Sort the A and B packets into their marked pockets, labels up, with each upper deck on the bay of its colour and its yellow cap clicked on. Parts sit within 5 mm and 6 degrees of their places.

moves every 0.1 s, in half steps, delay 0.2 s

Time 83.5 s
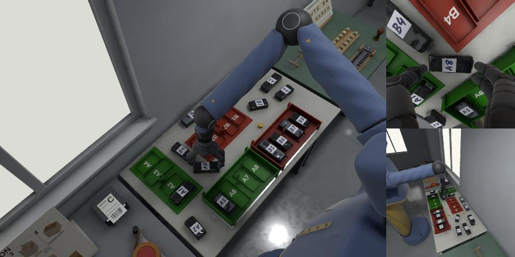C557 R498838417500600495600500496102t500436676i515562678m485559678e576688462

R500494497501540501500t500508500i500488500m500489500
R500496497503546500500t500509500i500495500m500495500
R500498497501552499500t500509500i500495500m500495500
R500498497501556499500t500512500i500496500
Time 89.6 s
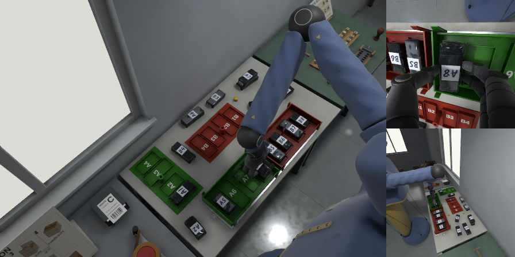C557 R556838412517597518432524431047t500465676i515534678m485535678e587690468

R497506497
R500506497
R500506497
R500508497
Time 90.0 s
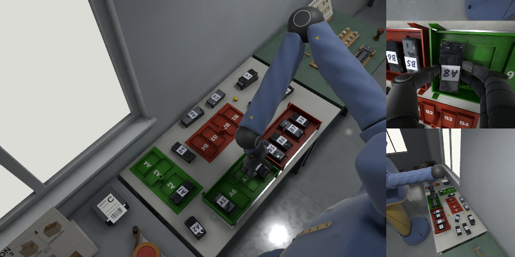C557 R555840412517597517432524430047t500465676i515534678m485535678e587692468

R500508497
R500506497
R500502497
R500500497
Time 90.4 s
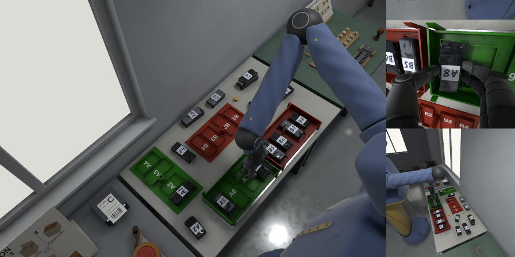C557 R555842412517597517432524430047t500465676i515534678m485535678e586694468

hold
hold
hold
R500494497t500505499i500496499m500496499
R500490497t500501500i500499500m500499500
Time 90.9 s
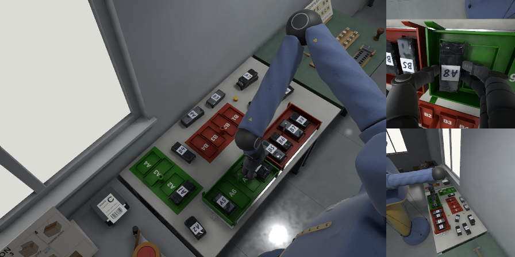C557 R555842412517597517432524430047t500465676i515534678m485535678e586694468

Rt500498500i500501500m500502500
Rt500497500i500503500m500503500
Ri500503500m500503500
hold
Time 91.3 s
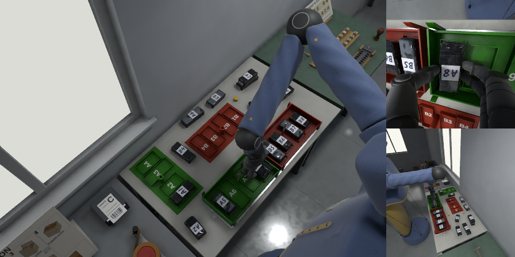C557 R555842412517597517432524430051t500463677i515536678m485536678e586694468

Rt500499500
hold
R500496497
R500484497
R500470500
R500454511e533458507
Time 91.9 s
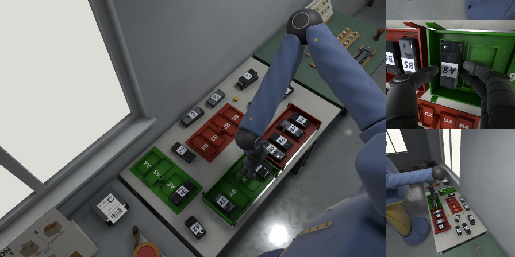C557 R555841412517597517432524430055t500461677i515538678m485538678e587693468

R501442524499500501500t500496500i500504500m500504500e551448508
R502440544t500487500i500512500m500512500e572450515
R503448565499502501500t500480500i500520500m500520500e592456521
R503460588497502503500t500475500i500525500m500525500e603470521
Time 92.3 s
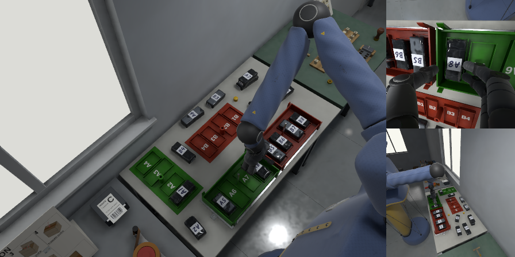C557 R555832415516597517432523430056t500460677i515539678m485539678e592685469

R503468602496500504500t500480500i500521500m500521500e612480521
R503478610496500504500m500513499e605492517
R503486616497502503500e598500515
R502492615497502503500e583508513
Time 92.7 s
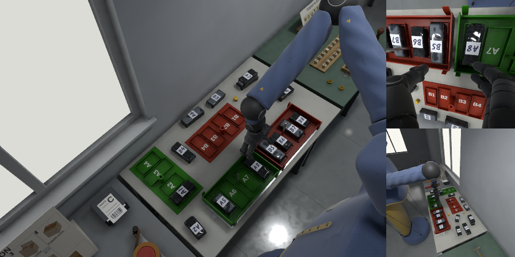C557 R556823433514598514431520430107t500434677i515564679m485564679e614677473

R502496612497500506500e582532514
R502498615497500506500e585548517
R504500615499502504500
R503498616499502504500
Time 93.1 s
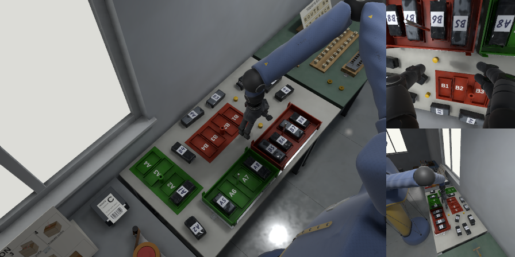C557 R557822462511599510430514430117t500430677i515569678m485570678e638682477

R503498613499502504500
R503498613499502504500e523514503
R502498615499500504500e514516503
R502496615499500504500e516538507
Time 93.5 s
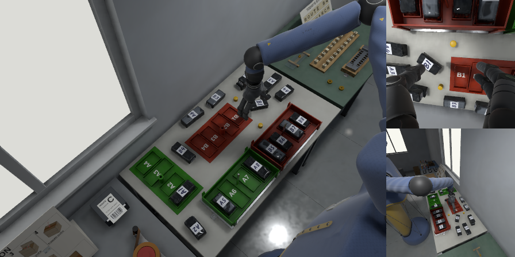C557 R558822489508599506429510430117t500430677i515569678m485570678e646685478

R503498613499502504500
R505500615497502506500
R502502615500500506500
R500504610500500506500
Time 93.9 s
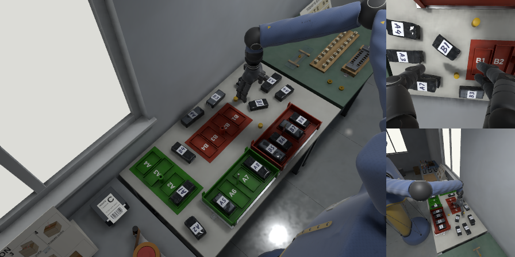C557 R559823511505600503428506431117t500430677i515569678m485570678e648690479

R500506607499502504500
R500512591500502503500e455540506
R499518569500500503500e460550506
R500518540
